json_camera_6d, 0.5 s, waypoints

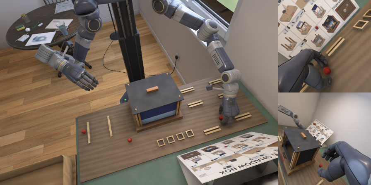R -225 -49 755, 52 52 68, 68 23 -70, 32, tips 15 23 124, 21 70 126, 4 70 125, -13 71 122, -28 72 109. L 459 136 860, 12 58 81, -1 -81 58, 38, tips 15 -20 124, 24 -74 125, 6 -73 125, -10 -40 66, -22 -39 60. Base. Camera 1708, -12 -58 -80
{"right": {"position": [-0.225, -0.049, 0.755], "rotation": [0.523, -0.820, 0.233, 0.677, 0.233, -0.698], "gripper": 0.032, "thumb": [0.015, 0.023, 0.124], "index": [0.021, 0.070, 0.126], "middle": [0.004, 0.070, 0.125], "ring": [-0.013, 0.071, 0.122], "little": [-0.028, 0.072, 0.109]}, "left": {"position": [0.459, 0.136, 0.860], "rotation": [-0.993, 0.075, 0.089, -0.009, -0.812, 0.584], "gripper": 0.038, "thumb": [0.015, -0.020, 0.124], "index": [0.024, -0.074, 0.125], "middle": [0.006, -0.073, 0.125], "ring": [-0.010, -0.040, 0.066], "little": [-0.022, -0.039, 0.060]}, "base": [0.000, 0.000, 0.000]}

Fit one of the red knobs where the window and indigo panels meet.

{"right": {"position": [-0.225, -0.049, 0.755], "rotation": [0.523, -0.820, 0.233, 0.676, 0.233, -0.699], "gripper": 0.032, "thumb": [0.016, 0.023, 0.124], "index": [0.021, 0.070, 0.126], "middle": [0.004, 0.069, 0.125], "ring": [-0.013, 0.071, 0.122], "little": [-0.028, 0.072, 0.109]}, "left": {"position": [0.460, 0.138, 0.863], "rotation": [-0.993, 0.076, 0.091, -0.009, -0.811, 0.585], "gripper": 0.022, "thumb": [0.015, -0.031, 0.124], "index": [0.024, -0.062, 0.125], "middle": [0.006, -0.061, 0.125], "ring": [-0.010, -0.040, 0.066], "little": [-0.021, -0.039, 0.059]}, "base": [0.000, 0.000, 0.000]}
